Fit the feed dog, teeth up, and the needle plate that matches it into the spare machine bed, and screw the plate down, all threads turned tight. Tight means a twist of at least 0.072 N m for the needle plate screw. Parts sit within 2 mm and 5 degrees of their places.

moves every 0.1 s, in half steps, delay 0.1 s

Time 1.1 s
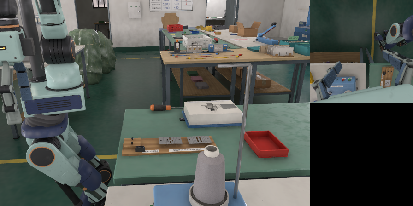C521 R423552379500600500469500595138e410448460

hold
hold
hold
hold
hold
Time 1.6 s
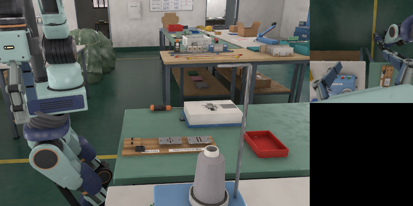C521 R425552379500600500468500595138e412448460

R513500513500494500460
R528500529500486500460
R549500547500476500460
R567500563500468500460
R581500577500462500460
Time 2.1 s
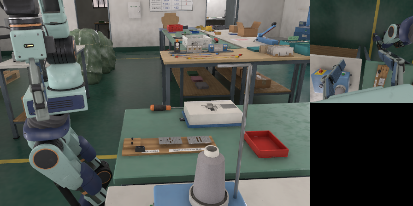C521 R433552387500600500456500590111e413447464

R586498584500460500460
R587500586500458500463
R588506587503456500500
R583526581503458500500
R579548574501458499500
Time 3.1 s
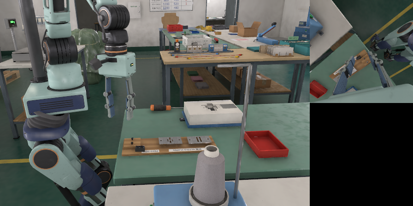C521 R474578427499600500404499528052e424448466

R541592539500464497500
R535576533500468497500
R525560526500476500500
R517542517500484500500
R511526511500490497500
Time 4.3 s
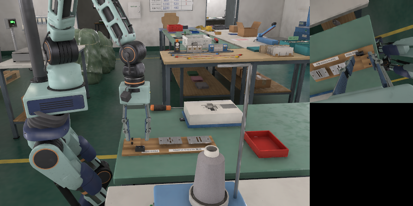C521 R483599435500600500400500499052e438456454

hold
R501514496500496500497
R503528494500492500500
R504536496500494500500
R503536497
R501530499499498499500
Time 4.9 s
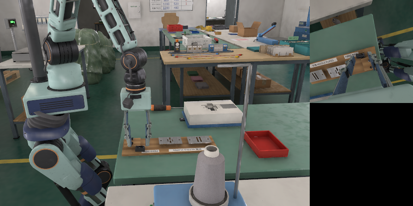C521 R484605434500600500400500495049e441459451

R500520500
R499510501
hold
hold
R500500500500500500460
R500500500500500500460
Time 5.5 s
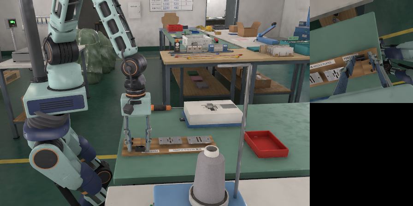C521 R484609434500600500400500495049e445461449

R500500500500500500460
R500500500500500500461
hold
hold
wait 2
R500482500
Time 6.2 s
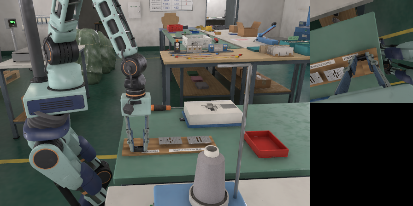C521 R484609434500600500400500495033e445461449

R504462501500504500500
R517442514500516500500
R535432530501528501500
R555430547501540501500
R570436560500548500500
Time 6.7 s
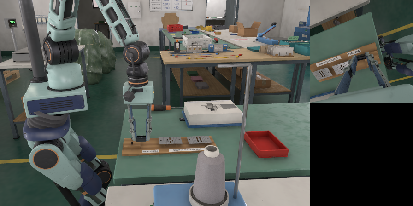C521 R487597438500600500400500506033e440456456

R580456570500550500500
R590476577500550500500
R593492580500550500500
R594500581501552499500
R593500580501552499500
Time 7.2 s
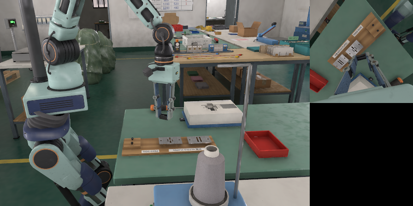C521 R512587459499600499416500554033e451457470

R593500580500552497500
R593500580500550497500
R594500581500550497500
R591500579500550500500
R591500579501550499500
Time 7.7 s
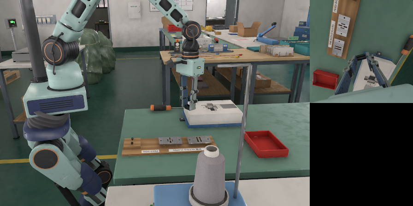C521 R535587479500600499446500584033e465464479

R587502574500548497500
R579506569500544497500
R565514557500536497500
R549520541500528497500
R534520526501520499500
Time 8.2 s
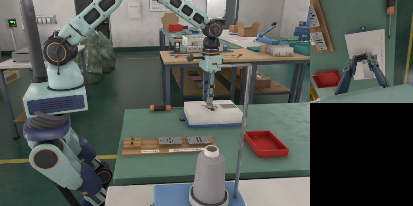C521 R558589499500600499487500599033e481480493

R520516517501514499500
R508510509
hold
hold
hold
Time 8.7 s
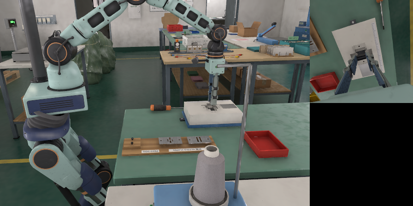C521 R562592503500600500496500600033e483483494

hold
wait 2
R499510501
R497522503499498501500
R497528503
R499526501
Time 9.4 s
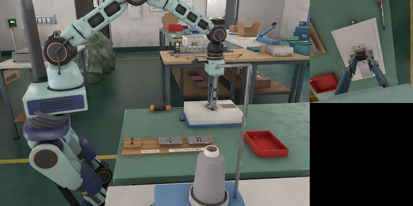C521 R561594503500600500495500600033e483484494

R500522500
R501516499501500499500
R500510500
hold
hold
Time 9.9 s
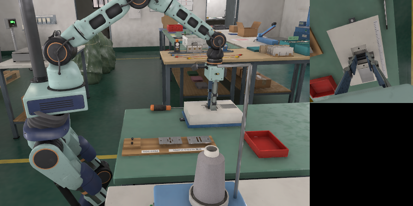C521 R561600503500600500495500600033e485486494

hold
hold
R500502500500500500511
hold
hold
hold
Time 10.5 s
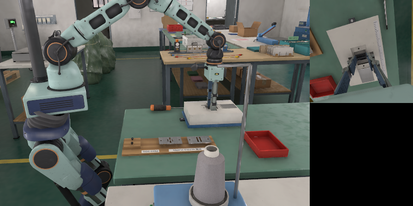C521 R561600503500600500495500600042e485486494

hold
hold
R500484500
R499466496500500500522
R490450476
R482448453
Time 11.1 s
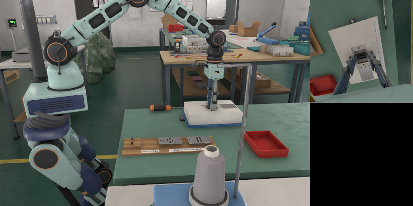C521 R561596503500600500495500600045e484485494

R470466426
R458484403
R454496391
R457502394
R457514394
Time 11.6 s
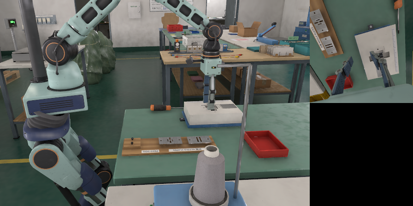C521 R551589479501600500495500600066e475473481

R457524396
R460538405
R468546419
R475546440
R481540455
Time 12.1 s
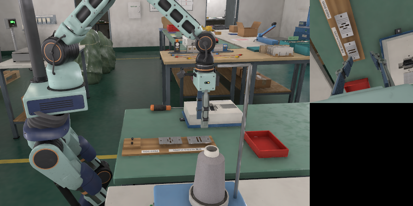C521 R542596455500600500495500600066e473473471

R486528469
R492518480
R496508490
hold
hold
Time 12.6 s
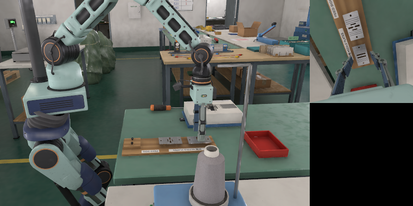C521 R538603447500600500495500600066e474476467

hold
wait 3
R501510501501500501496
R501520501
R503524500
R500518500
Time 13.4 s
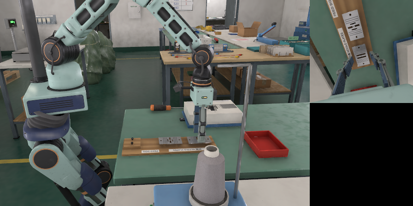C521 R539605447500600500495500600062e475478466

hold
R500502500
hold
R500500500500500500460
R499500501500500500460
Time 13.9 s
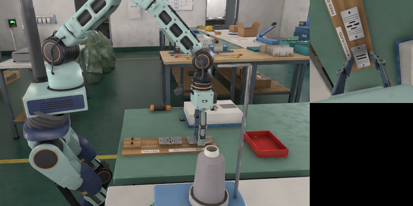C521 R539608447500600500495500600062e476479466

R499500501500500500460
R500500500500500500460
R500500500500500500490
R500500500500500500490
R500500500500500500490
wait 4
R501484501
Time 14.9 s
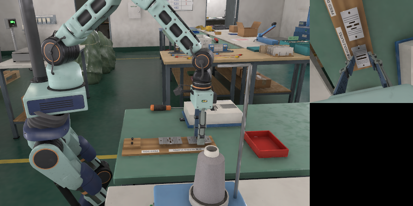C521 R539608447500600500495500600049e476479466

R504466507
R511446526
R519436545
R528434568
R533442582
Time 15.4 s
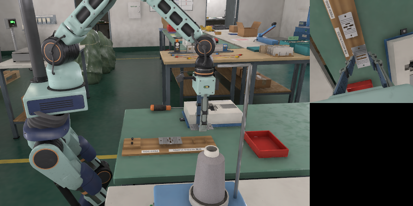C521 R543594457500600500495500600049e473473472

R540460595
R544478605
R544494608
R542502605
R539510594
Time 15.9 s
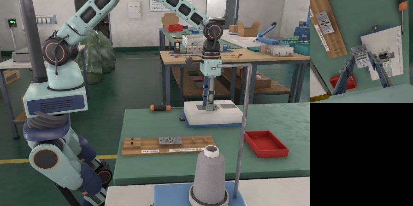C521 R553588482499600500495500600049e476474483

R535518584
R529526567
R521528550
R514522534
R508514520
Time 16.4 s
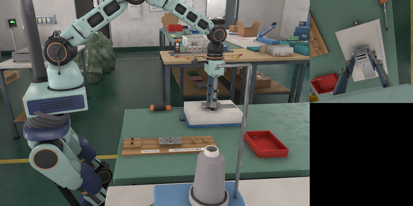C521 R560594501499600500495500600049e483483493

R504508510
hold
hold
hold
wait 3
R500500500493500499500
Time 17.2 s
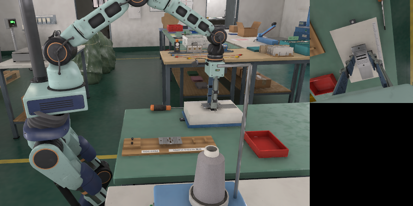C521 R561595503500600500495500600049e484485494

R500502500489500500500
R500506503490500501500
R500510500494500500500
R500508500
R497504503503500500500
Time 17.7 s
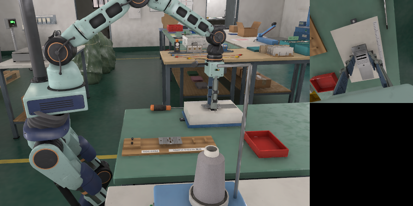C521 R561597503500600494495506600049e484486498

R499504501507500501500
R500506500508500500500
R501504499506500500500
R500502500503500500500
hold
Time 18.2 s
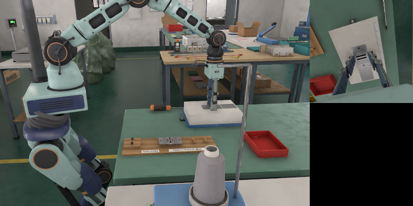C521 R561598503499600499495501600049e485486495

R500500500
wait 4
R500502500
hold
hold
R500504500500500500510
R500504500500500500507
hold
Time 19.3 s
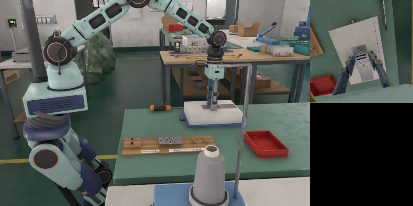C521 R561598503499600499495501600056e485486495

R500498500
hold
hold
hold
R496482499500494500461
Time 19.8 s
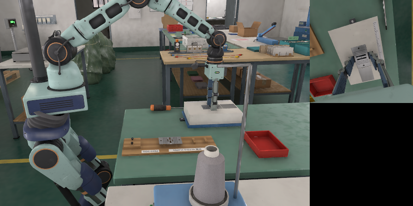C521 R561598503499600499495501600057e485486495

R487464493500484500500
R458454474500460500500e465448467
R431456456500436500500
R413474443501420501500
R402492437501414501500
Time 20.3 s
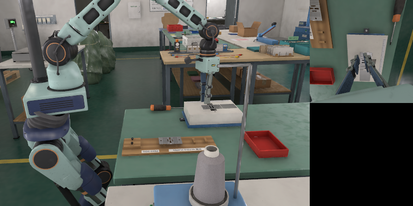C521 R551589496501600499460501592018e477475489

R393500431501408501500
R390500431501408501500
R392500433500408503500
R392500433499408501500
R390500431499408501500
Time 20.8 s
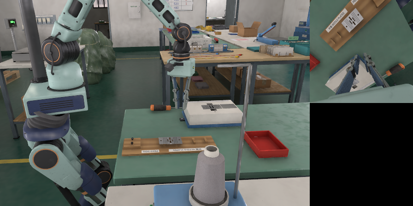C521 R519589476501600500402501521018e454458472

R390502431500408503500
R396506434500410503500
R396514434500408503500
R399528437500410503500
R411540444500420503500
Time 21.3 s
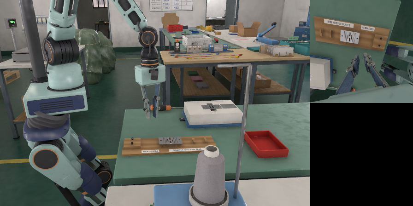C521 R490592458501600500419501441018e436452463

R428546456501430501500
R449542468500444500500
R466532477499462501500
R477520486499476501500
R489510491499488501500
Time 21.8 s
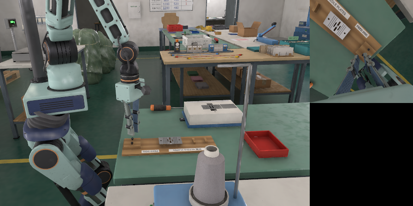C521 R477602449500600501454501411018e434455453

hold
R501500501500500500500
hold
hold
hold
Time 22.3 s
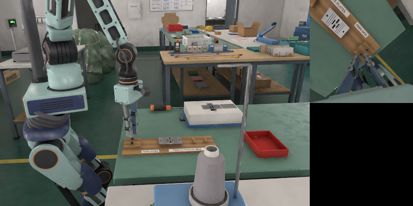C521 R477602449500600501456501410018e434455453

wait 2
R500510500
R501522501
R503524500
R501518499
hold
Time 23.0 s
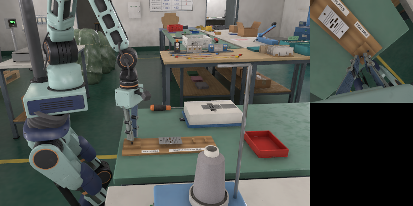C521 R477606449500600501456501410018e438457452

hold
R500500500
R500500500497500500482
hold
R500500500500500500500
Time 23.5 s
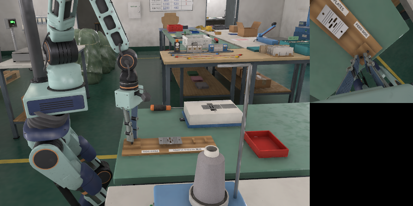C521 R477607449500600500456500410015e439457452

hold
hold
hold
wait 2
R501482501
R507462504500498500500
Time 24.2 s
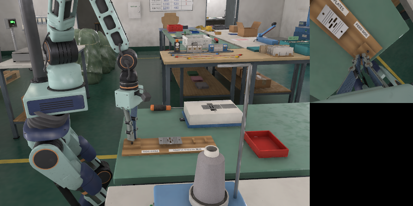C521 R477606449500600500456500410008e438457452

R524442516500492500500
R546430527500486500500
R572430542501484501500
R589444550501482501500
R601466557501480501500
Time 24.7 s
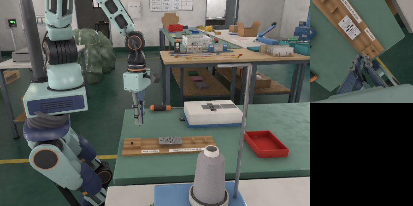C521 R489590456500600500465500406008e434452459

R606486562501480499500
R610496563501480499500
R611498565500480497500
R607500563500480497500
R607500563500480497500
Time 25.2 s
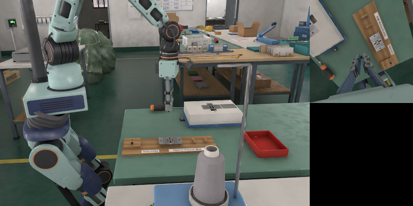C521 R515586471499600500481500402008e449460457

R608502562501482499500
R610502563501482499500
R608500562500480497500
R606500562500480497500
R601508557500482497500
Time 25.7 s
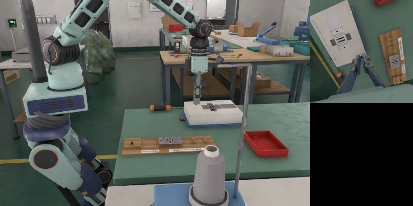C521 R544586488499600500500500400008e471475462

R594516553500484497500
R576524543500486497500
R558528533500488497500
R538524519500492497500
R521516510500494497500
